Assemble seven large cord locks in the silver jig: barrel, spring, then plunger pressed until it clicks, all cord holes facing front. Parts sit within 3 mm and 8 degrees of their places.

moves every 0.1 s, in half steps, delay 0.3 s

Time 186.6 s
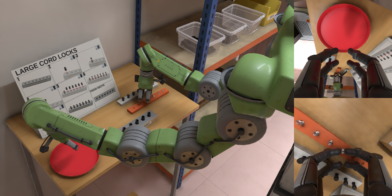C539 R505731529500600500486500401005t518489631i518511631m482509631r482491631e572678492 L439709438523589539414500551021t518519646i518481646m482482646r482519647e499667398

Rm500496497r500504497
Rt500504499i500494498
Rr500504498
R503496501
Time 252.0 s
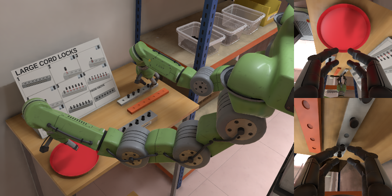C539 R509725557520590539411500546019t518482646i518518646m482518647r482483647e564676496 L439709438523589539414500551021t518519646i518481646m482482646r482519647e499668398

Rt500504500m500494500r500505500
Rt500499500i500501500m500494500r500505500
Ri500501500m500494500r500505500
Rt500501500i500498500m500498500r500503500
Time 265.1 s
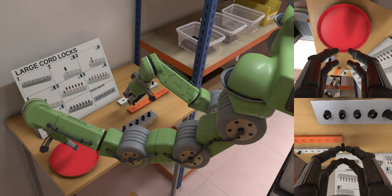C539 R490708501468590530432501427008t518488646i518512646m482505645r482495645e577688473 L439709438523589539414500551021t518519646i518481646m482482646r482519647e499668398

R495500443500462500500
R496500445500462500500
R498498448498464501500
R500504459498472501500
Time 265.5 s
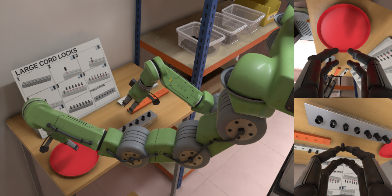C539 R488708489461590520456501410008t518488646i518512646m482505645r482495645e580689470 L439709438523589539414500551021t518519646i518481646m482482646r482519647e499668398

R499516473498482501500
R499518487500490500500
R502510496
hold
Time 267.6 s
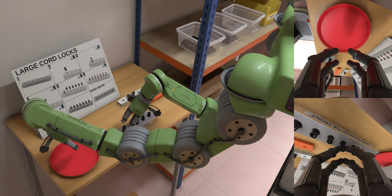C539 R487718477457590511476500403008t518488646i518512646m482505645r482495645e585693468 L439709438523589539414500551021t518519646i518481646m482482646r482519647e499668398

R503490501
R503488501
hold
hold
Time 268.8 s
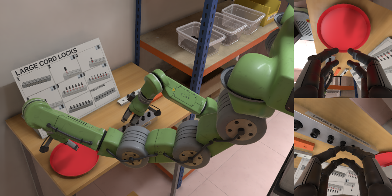C539 R487718477458590511476500403011t518487647i518513646m482506646r482493646e584693468 L439709438523589539414500551021t518519646i518481646m482482646r482519647e499668398

Rt500493500i500507500m500510500r500490500
Rt500495501i500506501m500510501r500490501
R502494499t500498501i500503501m500509501
R502490499i500499501
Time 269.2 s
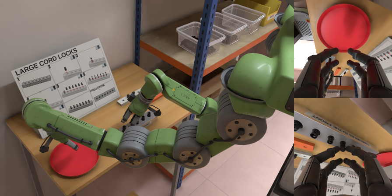C539 R487718477458590511476500403015t518485646i518516646m482508645r482491645e585693468 L439709438523589539414500551021t518519646i518481646m482482646r482519647e499668398

R503480501i500499500
R504472502r500499500
R506474515500510500500
R509482527500520500500
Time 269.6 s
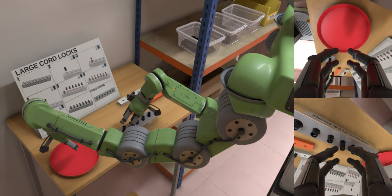C539 R487717477458590511476500403022t518481647i518520647m482518646r482482646e584693468 L439709438523589539414500551021t518519646i518481646m482482646r482519647e499668398

R514490540500528500500
R517494550500534500500
R519498554500538500500
R519498554500540500500
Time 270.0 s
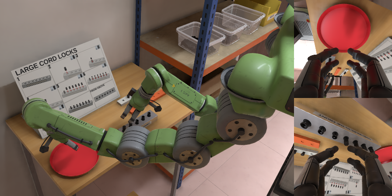C539 R488712481459590514467500406022t518481647i518519646m482519646r482481646e583692468 L439709438523589539414500551021t518519646i518481646m482482646r482519647e499668398

R519498554500540500500
R519498554500538500500
R519500554502538499500
R521500553502538499500
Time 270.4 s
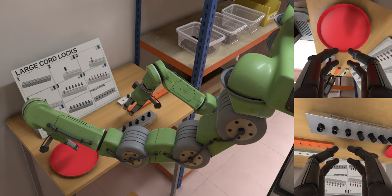C539 R492712493464590525443499418022t518481647i518519646m482519646r482481646e583691470 L439709438523589539414500551021t518519646i518481646m482482646r482519647e499668398

R520498551500538500500
R518498552500540500500
R519498554500540500500
R521498553500538500500
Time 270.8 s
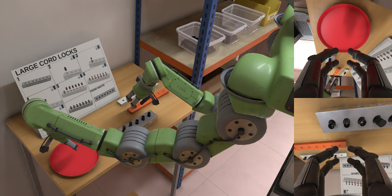C539 R495712504472590534423500437022t518481647i518519646m482519646r482481646e581691472 L439709438523589539414500551021t518519646i518481646m482482646r482519647e499668398

R520498551502538499500
R520498551502538499500
R520498551500538500500
R521500553500538500500
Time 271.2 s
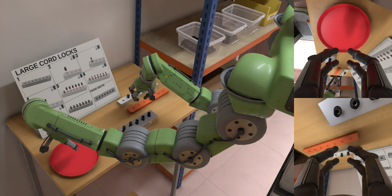C539 R499712515483590540408500461022t518481647i518519646m482519646r482481646e579689475 L439709438523589539414500551021t518519646i518481646m482482646r482519647e499668398

R520498551500538500500
R520498551502538499500
R521498550500538500500
R521498550501540502500
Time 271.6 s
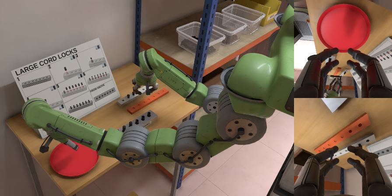C539 R503712526495590543401500488022t518481647i518519646m482519646r482481646e575686479 L439709438523589539414500551021t518519646i518481646m482482646r482519647e499668398

R520498551501540502500
R520498551500538500500
R521498550500538500500
R520498548502538499500
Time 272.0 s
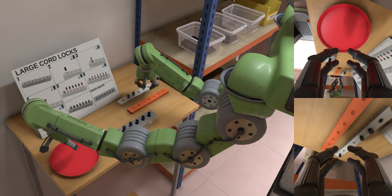C539 R507712537507590543401500517022t518481647i518519646m482519646r482481646e571683484 L439709438523589539414500551021t518519646i518481646m482482646r482519647e499668398

R520498548500538500500
R520498548500538500500
R520498548501538502500
R519500549501536502500
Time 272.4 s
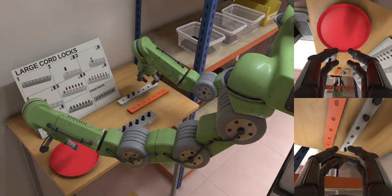C539 R511712547519590539410500543022t518481647i518519646m482519646r482481646e567679490 L439709438523589539414500551021t518519646i518481646m482482646r482519647e499668398

R518510545500534500500
R516520537500530500500
R512530525501520502500
R506532510501510502500
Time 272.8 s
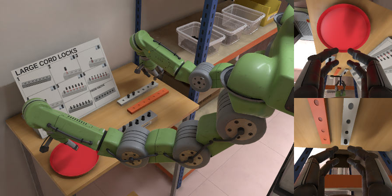C539 R515713557529590533425500566022t518481647i518519646m482519646r482481646e563673498 L439709438523589539414500551021t518519646i518481646m482482646r482519647e499668398

R505520502
hold
R503498498
hold
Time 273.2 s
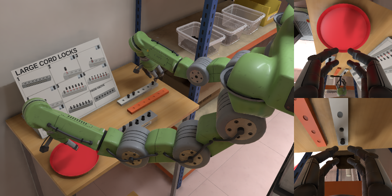C539 R516719562533590528434501575022t518481647i518519646m482519646r482481646e561669503 L439709438523589539414500551021t518519646i518481646m482482646r482519647e499668398

hold
hold
R502510499500494500500
R502520499500490500500
R503524501500492500500
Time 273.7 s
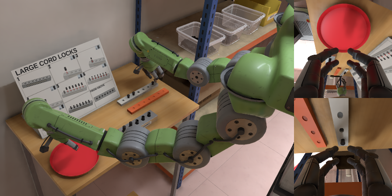C539 R516719562533590529434500575022t518481647i518519646m482519646r482481646e561670502 L439709438523589539414500551021t518519646i518481646m482482646r482519647e499668398

R503520501
R504512500
hold
hold
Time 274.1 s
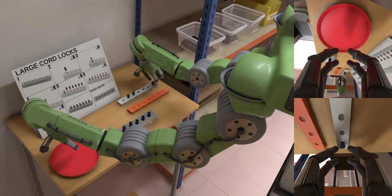C539 R516723562532590530431500572022t518481647i518519646m482519646r482481646e562671502 L439709438523589539414500551021t518519646i518481646m482482646r482519647e499668398

hold
Rt500506500i500495500m500495500r500504500
hold
Rt500506499i500495500r500504500
Rt500506500i500495500m500495500r500504500
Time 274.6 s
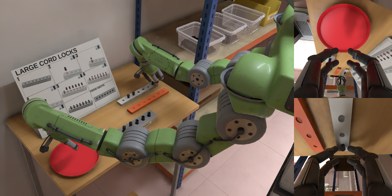C539 R516724562532590530430500572022t518481647i518519646m482519646r482481646e562672502 L439709438523589539414500551021t518519646i518481646m482482646r482519647e499668398

Rt500501500i500499500m500495500r500504500
Rm500495500r500504500
Ri500500499m500495500r500504500
Rm500495500r500504500
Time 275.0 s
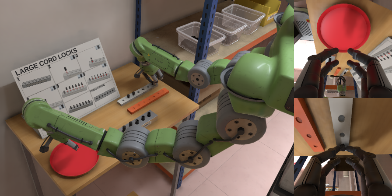C539 R516724562531590530430500572011t518488647i518515647m482514646r482486646e562672502 L439709438523589539414500551021t518519646i518481646m482482646r482519647e499668398

Rm500495500r500504500
Rr500505500
Rt500502500m500499500r500502500
Rt500508497i500490497m500491495r500509496
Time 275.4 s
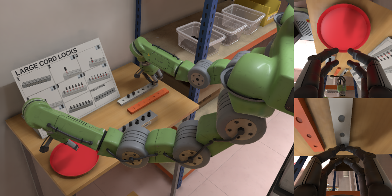C539 R516724562531590530430500572012t518487647i518515647m482508647r482490646e562672502 L439709438523589539414500551021t518519646i518481646m482482646r482519647e499668398

Rt500514494i500481492m500482490r500517491
Rt500517491i500475488m500476485r500523486
Rm500477486r500522487
Rt500517492m500477487
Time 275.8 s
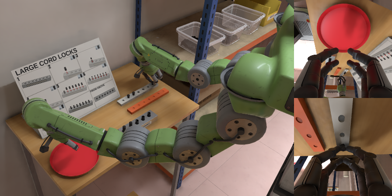C539 R516724562531590530430500572011t518488647i518515646m482506647r482493647e562672502 L439709438523589539414500551021t518519646i518481646m482482646r482519647e499668398

Rr500522488
hold
hold
R502486499
R502472499
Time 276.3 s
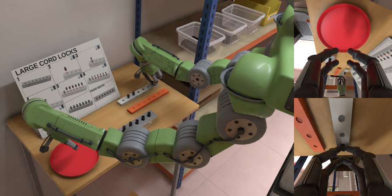C539 R516724562532590530430500572008t518490646i518514646m482504646r482494646e562672502 L439709438523589539414500551021t518519646i518481646m482482646r482519647e499668398

R502450495500496500500
R500436488500492500500
R497434474500482500500
R493446460500470500500
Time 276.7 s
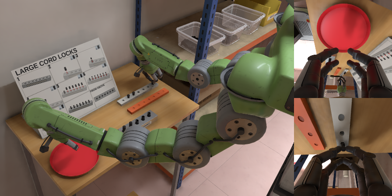C539 R516722562531590530430500572008t518490646i518514646m482504646r482494646e562671502 L439709438523589539414500551021t518519646i518481646m482482646r482519647e499668398

R490470450499462498500
R489488449499460498500
R489498449499460498500
R488500450500462500500
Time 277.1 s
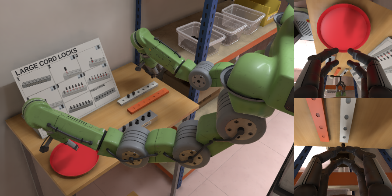C539 R515710557526590535422499562008t518490646i518514646m482504646r482494646e563673498 L439709438523589539414500551021t518519646i518481646m482482646r482519647e499668398

R488500450500462500500
R488500450499462498500
R489498449499460498500
R489500449500460500500
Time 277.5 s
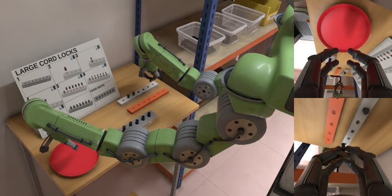C539 R511708547516590541407499537008t518490646i518514646m482504646r482494646e568678490 L439709438523589539414500551021t518519646i518481646m482482646r482519647e499668398

R488500450500462500500
R488500450500462500500
R488498450498462501500
R489498449498460501500
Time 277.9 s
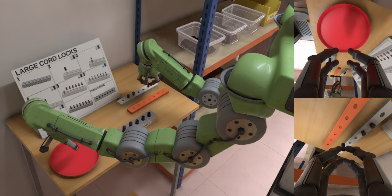C539 R508708536504590544400500509008t518490646i518514646m482504646r482494646e572683484 L439709438523589539414500551021t518519646i518481646m482482646r482519647e499668398

R489498449500460500500
R489500449500462500500
R488500450500462500500
R488500450500460500500
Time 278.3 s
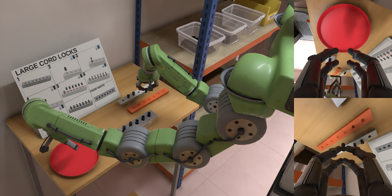C539 R505708525491590543402500481008t518490646i518514646m482504646r482494646e576687479 L439709438523589539414500551021t518519646i518481646m482482646r482519647e499668398

R488498450500460500500
R488498447497462499500
R489498449498462501500
R489500449500462500500
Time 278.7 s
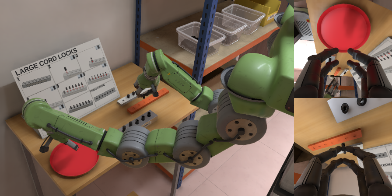C539 R501708515480590539411500454008t518490646i518514646m482504646r482494646e580689475 L439709438523589539414500551021t518519646i518481646m482482646r482519647e499668398

R491500448500460500500
R488498447498460501500
R488500447498460501500
R489500449500462500500
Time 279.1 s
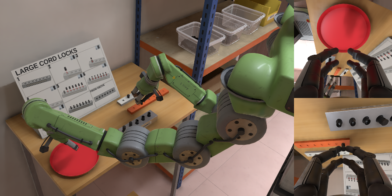C539 R498708503470590532427500431008t518490646i518514646m482504646r482494646e583691472 L439709438523589539414500551021t518519646i518481646m482482646r482519647e499668398

R490500450500464500500
R493500456498468501500
R496510468498476501500
R499518482500486500500
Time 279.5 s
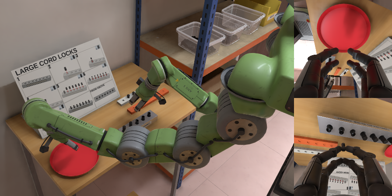C539 R495708492463590522450500414008t518490646i518514646m482504646r482494646e585692470 L439709438523589539414500551021t518519646i518481646m482482646r482519647e499668398

R501514493500494500500
hold
R503500501
hold
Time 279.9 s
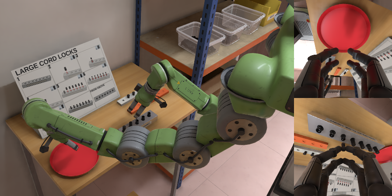C539 R494711484459590515466500406008t518490646i518514646m482504646r482494646e586692469 L439709438523589539414500551021t518519646i518481646m482482646r482519647e499668398

hold
hold
R503508501500494500500
R503518501500488500500
R504524502
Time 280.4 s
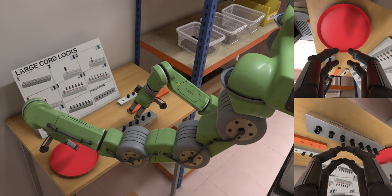C539 R494711484459590515466500406008t518490646i518514646m482504646r482494646e586693469 L439709438523589539414500551021t518519646i518481646m482482646r482519647e499668398

R504522502498496501500
R503514501
hold
hold
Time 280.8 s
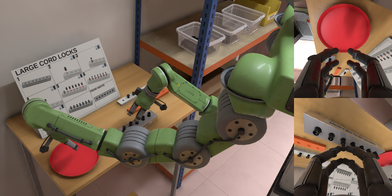C539 R494715484459590512471500404008t518490646i518514646m482504646r482494646e588694469 L439709438523589539414500551021t518519646i518481646m482482646r482519647e499668398

hold
R503504501
R503510501
R503512501
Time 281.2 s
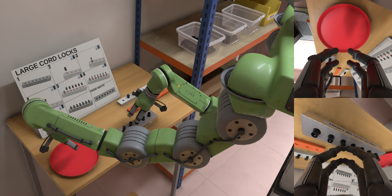C539 R494717484458590512472499404008t518490646i518514646m482504646r482494646e589694470 L439709438523589539414500551021t518519646i518481646m482482646r482519647e499668398

R503508501
R503508501
R503506501
R503496501
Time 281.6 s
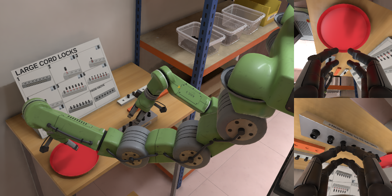C539 R493718484458590512472499404008t518490646i518514646m482504646r482494646e589695469 L439709438523589539414500551021t518519646i518481646m482482646r482519647e499668398

R503490501
R502490499
R502492499
hold
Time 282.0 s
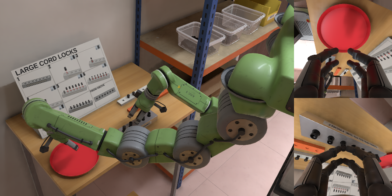C539 R494718484458590512472499404008t518490646i518513646m482504646r482494646e589695470 L439709438523589539414500551021t518519646i518481646m482482646r482519647e499668398

hold
hold
R503504501t500512495i500481492m500482491r500517492
R503506501t500504499i500493498m500494498r500506498
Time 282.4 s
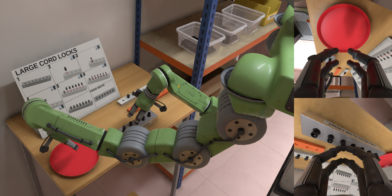C539 R493717484458590512472499404008t518490646i518513646m482504646r482494646e589694470 L439709438523589539414500551021t518519646i518481646m482482646r482519647e499668398

R503506501t500499500i500501500m500501500r500499500
Ri500501500
Rt500499499i500502499m500501499r500499499
Rt500498499i500502499m500502499r500498499
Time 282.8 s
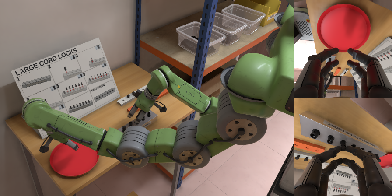C539 R493718484458590512472499404010t518488647i518514646m482505646r482493646e589695469 L439709438523589539414500551021t518519646i518481646m482482646r482519647e499668398

Rt500494500i500506500m500507500r500493500
R503498501t500493500i500507501m500511501r500491501
R503494501t500496500i500505501m500510501r500492501
R503488501i500501501
